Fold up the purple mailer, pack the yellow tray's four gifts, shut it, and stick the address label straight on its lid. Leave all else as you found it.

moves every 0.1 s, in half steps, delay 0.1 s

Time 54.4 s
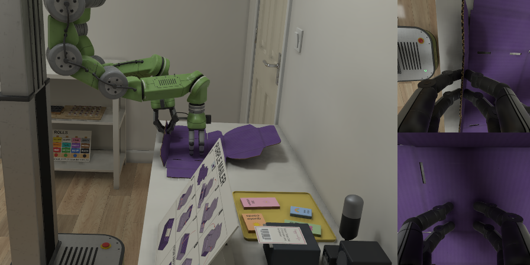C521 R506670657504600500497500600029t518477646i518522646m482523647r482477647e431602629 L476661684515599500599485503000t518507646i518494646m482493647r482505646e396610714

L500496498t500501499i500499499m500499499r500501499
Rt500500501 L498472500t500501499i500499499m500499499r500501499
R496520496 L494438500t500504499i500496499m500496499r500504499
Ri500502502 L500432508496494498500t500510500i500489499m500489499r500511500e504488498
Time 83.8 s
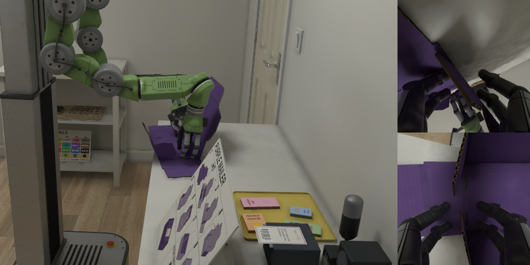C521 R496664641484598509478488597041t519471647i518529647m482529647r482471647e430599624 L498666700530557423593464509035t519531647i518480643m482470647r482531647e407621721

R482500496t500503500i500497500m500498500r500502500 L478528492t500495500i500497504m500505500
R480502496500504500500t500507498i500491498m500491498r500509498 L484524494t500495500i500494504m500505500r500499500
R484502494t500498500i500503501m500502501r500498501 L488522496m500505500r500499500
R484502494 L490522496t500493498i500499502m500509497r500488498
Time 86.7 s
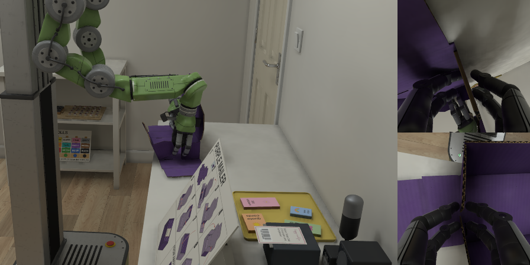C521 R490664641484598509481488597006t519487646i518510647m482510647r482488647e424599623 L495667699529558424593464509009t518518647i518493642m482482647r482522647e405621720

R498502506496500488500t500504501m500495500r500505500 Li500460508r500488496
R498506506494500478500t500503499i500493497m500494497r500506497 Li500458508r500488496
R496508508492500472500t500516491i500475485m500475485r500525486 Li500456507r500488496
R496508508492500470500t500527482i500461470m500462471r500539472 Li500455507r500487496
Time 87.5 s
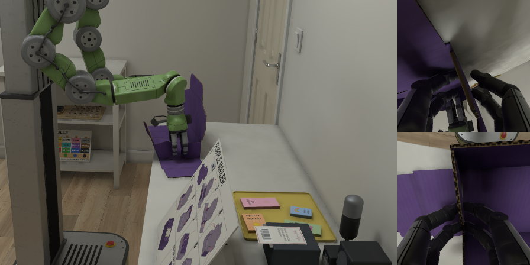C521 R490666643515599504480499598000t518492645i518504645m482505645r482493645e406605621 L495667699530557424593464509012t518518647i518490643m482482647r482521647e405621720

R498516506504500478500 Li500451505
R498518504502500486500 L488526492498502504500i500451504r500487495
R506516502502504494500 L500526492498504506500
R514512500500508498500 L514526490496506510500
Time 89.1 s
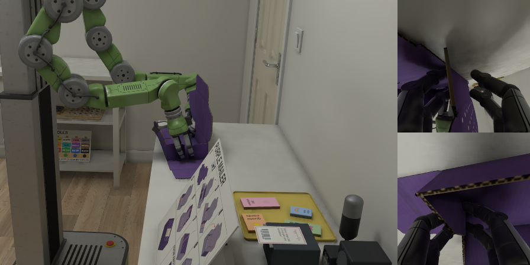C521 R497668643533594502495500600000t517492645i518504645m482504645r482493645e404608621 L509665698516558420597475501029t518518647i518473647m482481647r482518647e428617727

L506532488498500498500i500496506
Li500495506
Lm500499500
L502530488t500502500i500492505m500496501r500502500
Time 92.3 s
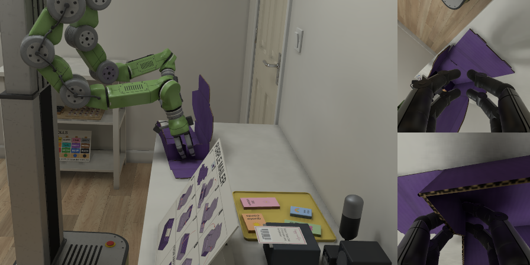C521 R498668644533594501495500600000t517492645i518504645m482504644r482493645e404608621 L478652726515569429566546560009t518512647i518487647m482488647r482512647e408615724

L472508492494476526500
L472508492494476526500
L472510492494476526500
L472514490494476526500
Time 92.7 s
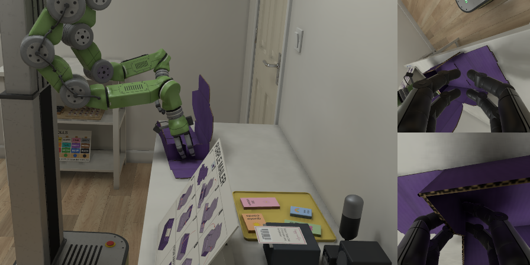C521 R498668644533594501495500600000t517492645i518504645m482504644r482493645e404608621 L471653725515570430544559568009t518512647i518487647m482488647r482512647e403613721

L472516488494476526500
L472516486494476526500
L472516488494476524500
L472516488494476524500
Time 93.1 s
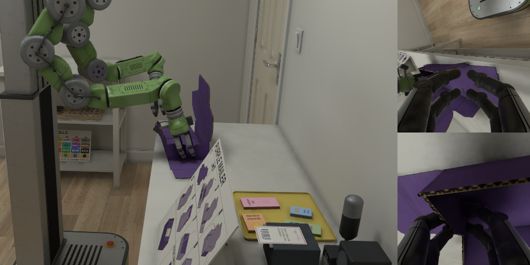C521 R498668644533594501495500600000t517492645i518504645m482504644r482493645e404608621 L465656723514570430519568571009t518512647i518487647m482488647r482512647e398612716

L472520484494476526500
L474524478496476524500
L479534462498484512500
L485544444500494500500
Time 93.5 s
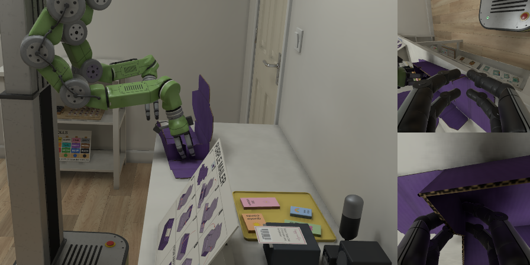C521 R498668644533594501495500600000t517492645i518504645m482504644r482493645e404608621 L458660720515570430493571570009t518512647i518487647m482488647r482512647e393611712

L497538430500498496500
L513526426
L533510451
L552498485
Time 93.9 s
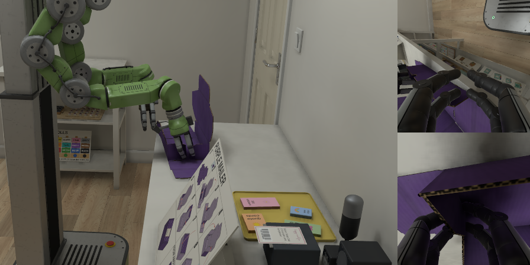C521 R498668644533594502495500600000t517492645i518504645m482504644r482493645e404608621 L457667706517570430491571569009t518512647i518487647m482488647r482512647e384614707

L570492501
L582492499m500499500
L582492477502500500500
L571492453506500500500
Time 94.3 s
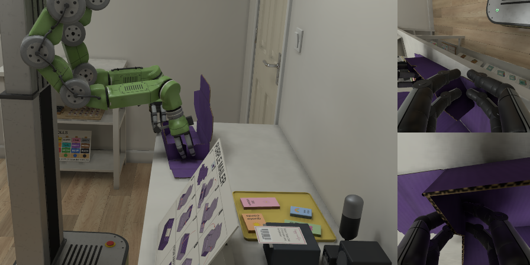C521 R498668644533594502495500600000t517492645i518504645m482504644r482493645e404608621 L470666704517570430491571569009t518512647i518487647m482489647r482512647e391616714

L549494431512498500500m500498500
L527496420516498502500
L497500424516498502500i500496501
L477502440512498502500i500496501
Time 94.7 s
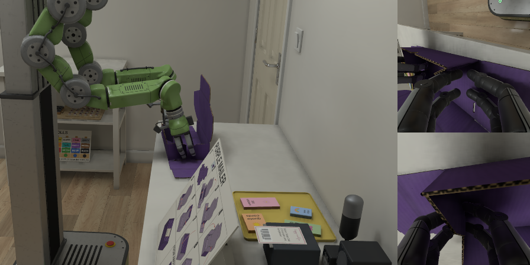C521 R498668644533594501495500600000t517492645i518504645m482504644r482493645e404608621 L481665691516575436491566575006t518512647i518490646m482487646r482512647e396616718

L477502466508498502500
L492500488
L520480500
L544456505i500496502
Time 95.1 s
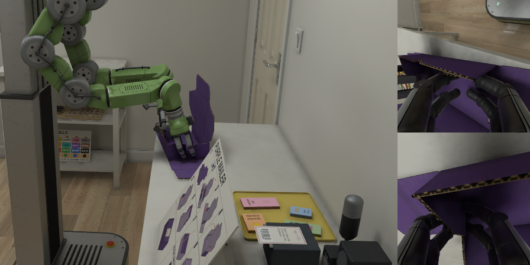C521 R498668644533594502495500600000t517491645i518503645m482504644r482493645e404608621 L478665684516579441489561579007t518512647i518489646m482487646r482512647e392616718

L542430511
L528418518i500499500e536492501
L515432540500500498500i500502499e524492502
L507456564502500498500e516494502
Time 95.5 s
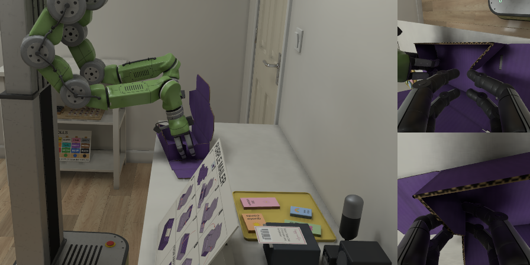C521 R498668644533594502494500600000t517491645i518504645m482504644r482493645e404608621 L486652686516579441489561579011t518512647i518485648m482487646r482512647e400614718

L501480584502500496500
L498498598502500496500
L496506604504500496500
L498506598504500496500
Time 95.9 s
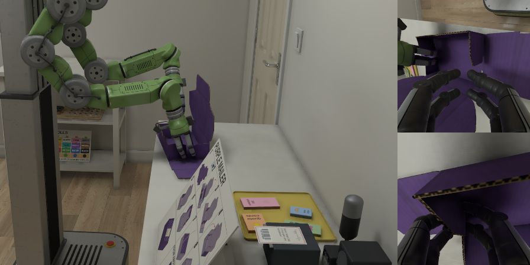C521 R498668644533594502494500600000t517491645i518504645m482504644r482493645e404608621 L486646703519579442491561579009t518512647i518487647m482487646r482512647e402613719

L497506564
L498504526
L500502504502502500500
hold
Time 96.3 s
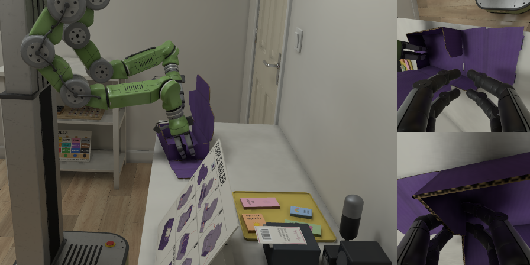C521 R498668644533594502494500600000t517491645i518504645m482504644r482493645e404608621 L485646717521579443492560580009t518512647i518487647m482487646r482512647e404612720

L502502498502500500500
hold
hold
hold
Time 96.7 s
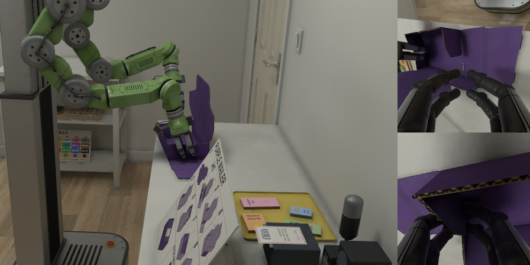C521 R498668644533594502494500600000t517491645i518504645m482504644r482493645e404608621 L485647717521580443493559580009t518512647i518487647m482487646r482512647e404613720

hold
hold
L504502498
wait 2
L502500498
hold
L512512514494498500500
L533536543482496500500
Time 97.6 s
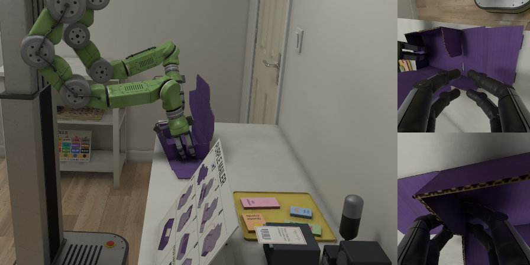C521 R498668644533594502494500600000t517491645i518504645m482504644r482493645e404608621 L486647716521580443493559580009t518512647i518487647m482487646r482512647e404613720

L553554557476494500500
L567560547480494502500
L576556523488496502500
L582550493496498504500
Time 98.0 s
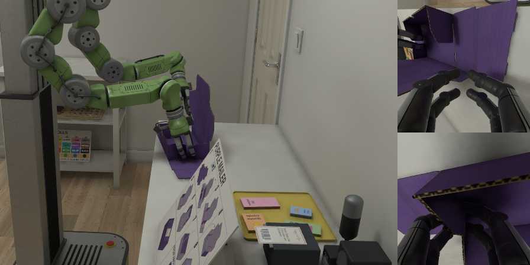C521 R498668644533594502494500600000t517491645i518503645m482504644r482493645e404608621 L495656725522571433490570571009t518512647i518487647m482487646r482512647e416614728

L571540463500498502500
L549528435502498496500
L515518432504498492500
L477508452
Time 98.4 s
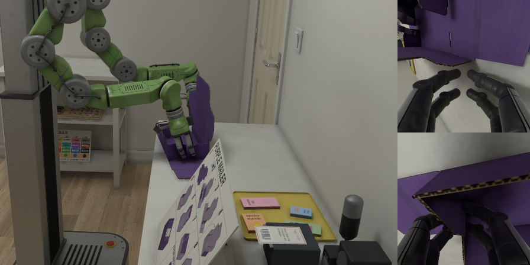C521 R498668644533594501494500600000t517491645i518503645m482504644r482493645e404608621 L509665719521569431488572568009t518512647i518487647m482487646r482512647e427613731

L450502469502498494500
L433502467504500488500
L435504453506500484500
L447502433508500480500
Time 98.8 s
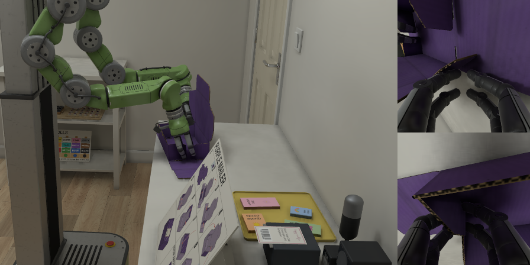C521 R498668644533594502494500600000t517491645i518503645m482504644r482493645e404608621 L501666711526570433492571570008t518512647i518488647m482487646r482512647e414617724

L471500418512498480500
L497500414516498484500i500497501
L519502418518496490500i500495502
L541502435518496494500m500488505
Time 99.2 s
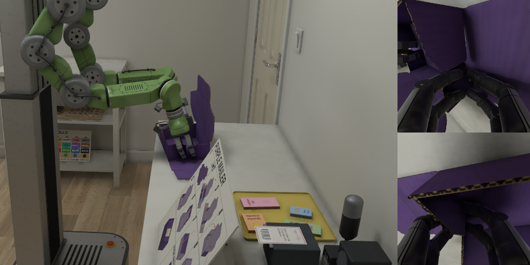C521 R498668643533594501495501600000t517491645i518503645m482504644r482492645e404608621 L494666697537571440500565576007t518512647i518490646m482498642r482513647e397618718

L543498463512498496500i500499500m500492503
L528498486
L498490494500500504500m500496502
L466468491496500512500
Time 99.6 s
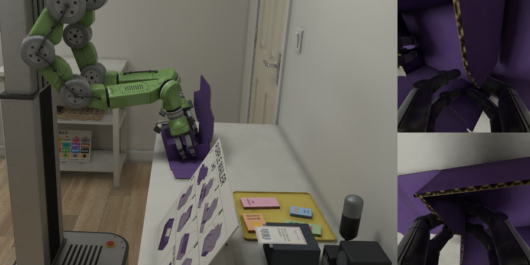C521 R498668643533594501495500600000t517491645i518503645m482504644r482493645e404608621 L501666688540575447501558582009t518512647i518487647m482486647r482513647e399618718

L452442491496500518500
L460422499494500522500m500500499
L470420518494500522500m500502499
L473436546496500520500m500503499
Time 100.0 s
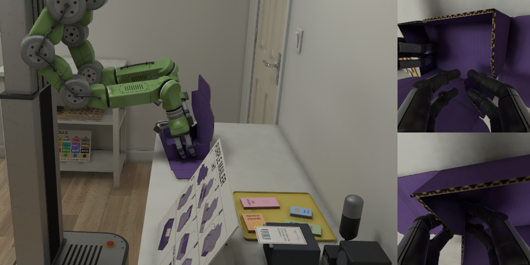C521 R498668644533594501495500600000t517491645i518503645m482505644r482493645e404608621 L493655687532577445494560580009t518512647i518487647m482484648r482513647e397616718

L467462571500502516500m500503499
L465486589502502514500
L467502597506500512500
L468514599510500510500e510496502
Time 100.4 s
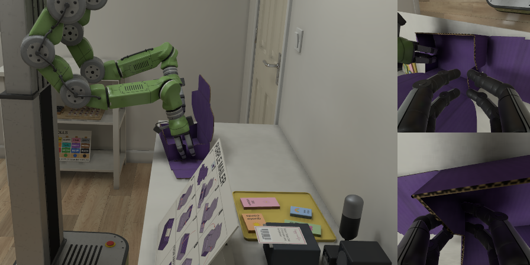C521 R498668644533594502494500600000t517491645i518503645m482505644r482493644e404608621 L485645700523580444487559580009t518512647i518487647m482487647r482513647e398612718

L475516580510500508500e508500502
L489510542e506500502
Le504498502
hold
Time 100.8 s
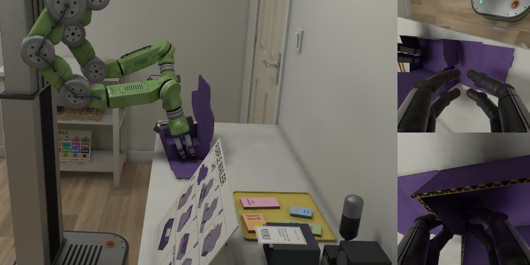C521 R498668644533594501494500600000t517491645i518503645m482505644r482493644e404608621 L480647716519584449484554582009t518512647i518487647m482487647r482513647e400612718

hold
L519496462512500504500
L537492423524502506500
L545490405528502506500
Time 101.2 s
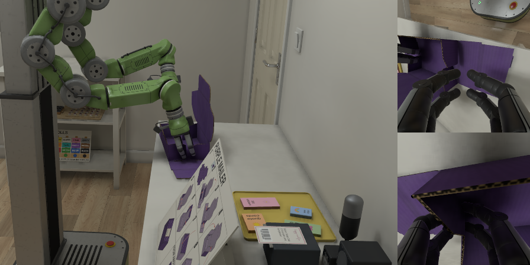C521 R498668644533594501494500600000t517491645i518503645m482505644r482493644e404608621 L481647714518586452483551584009t518512647i518487647m482487647r482513647e400612718

L545492407528500506500
L539498415528500510500
L531506424528500512500
L525514432528498514500
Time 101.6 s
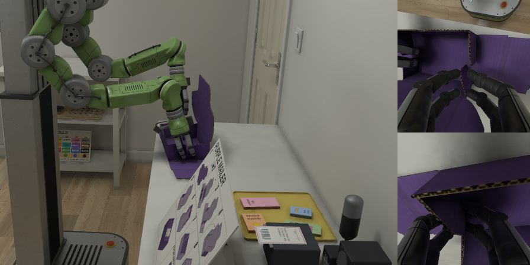C521 R498668644533594501494500600000t517491645i518503645m482505644r482493644e404608621 L490646695512595471482531593009t518512647i518487647m482487647r482513647e409610718

L519524442528498512500
L513540462520500508500
L506552484510500504500
L500548506504500502500
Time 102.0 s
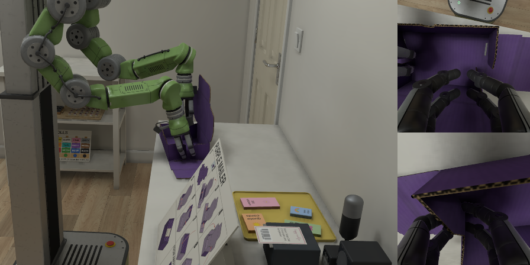C521 R498668644533594502494500600000t517491645i518503645m482505644r482493644e404608621 L493652684504599490480510597009t518512647i518487647m482487647r482513647e420608712

L496534522
L495518534
L493510538
L494508530r500508503
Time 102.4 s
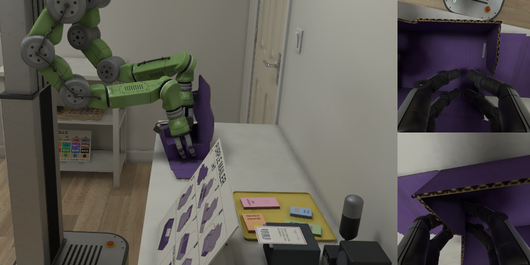C521 R498668644533594502494500600000t517491645i518503645m482505644r482493644e404608621 L493658687504600492480508598009t518512647i518487647m482487647r482505644e418610713

Re500502500 L496500516r500514505e494508504
L494462512498500498500r500518506
L488422512494500492500r500520507
L486410520484500486500r500511503
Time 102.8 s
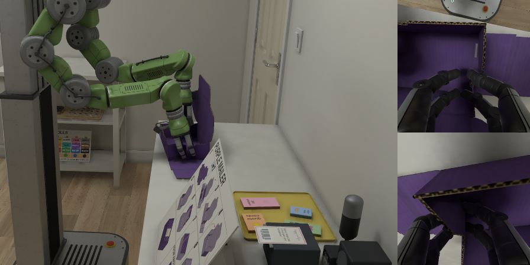C521 R498668644533594502494500600000t517491645i518503645m482505644r482493644e404608621 L492655690505600492480509598009t518512647i518487647m482487647r482508645e416611714

L487424534476502482500r500499500
L501456552482502482500r500495499
L519486564494500484500
L545504557502500482500r500497499
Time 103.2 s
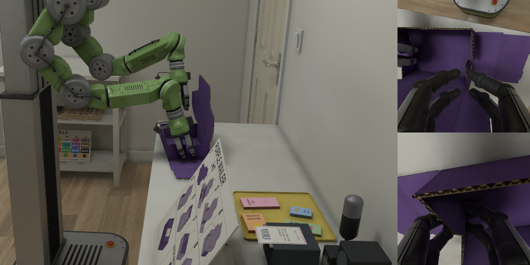C521 R498668644533594502495500600000t517491645i518503645m482505644r482493644e404608621 L490640697517596479483524596009t518512647i518487647m482487647r482516648e409609718

L567508543504500480500
L574510525504500484500
L568512513
L542510503
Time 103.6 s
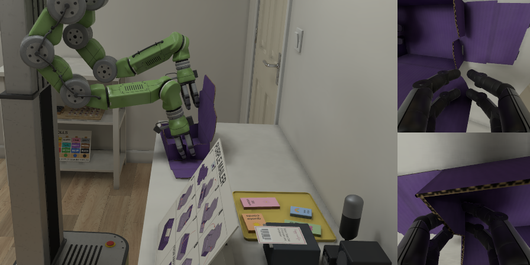C521 R498668644533594502495500600000t517491645i518503645m482505644r482493644e404608621 L502641707528594480486525596009t518512647i518487647m482487647r482512647e413612719

L510502500
L470484504500500506500
L440472513496500514500t500503500i500498500m500498500r500502500
L432482519488500514500t500508500i500493500m500491500r500508500e468490506
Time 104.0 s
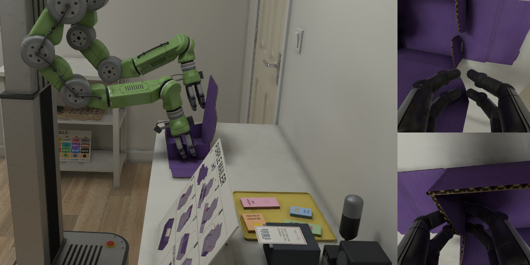C521 R499668644533594502495500600000t517491645i518503645m482505644r482493644e404608621 L505641708528594480486525596009t518512647i518487647m482488646r482512647e416611719

L436500521480502512500t500510500i500490500m500489500r500510500e462498507
L444520523474504508500i500492500m500492500e460504505
L452532525470504504500e462506503
L458542529468504503500e472510500
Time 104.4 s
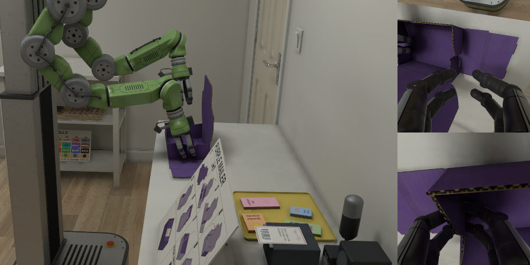C521 R499668644533594502495500600000t517491645i518503645m482505644r482493644e404608621 L491640712520593468485535592027t518522647i518479647m482478647r482521647e408610720

L465546535470504502500e484508500
L471552540482502506500e496508504
Re500502500 L479554548494500508500e506510506
L487560558502500508500
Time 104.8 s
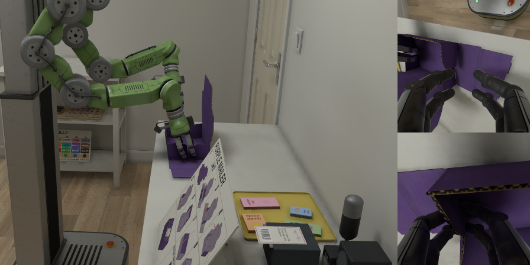C521 R498668644533594502495500600000t517491645i518503645m482505644r482493644e404608621 L483650719517585449486553584030t518523647i518477647m482477647r482523647e404612720

L493558560504500508500
L497536538504500506500
L498512514
hold
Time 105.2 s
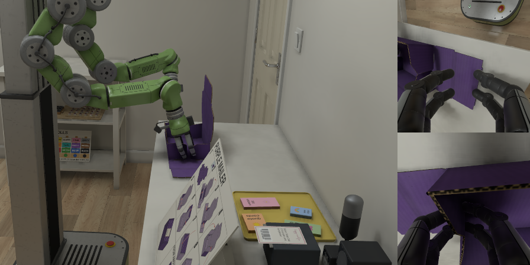C521 R498668644533594502495500600000t517491645i518503645m482505644r482493644e404608621 L481661730512585449483552584030t518523647i518477647m482477647r482523647e408614723

hold
hold
hold
hold
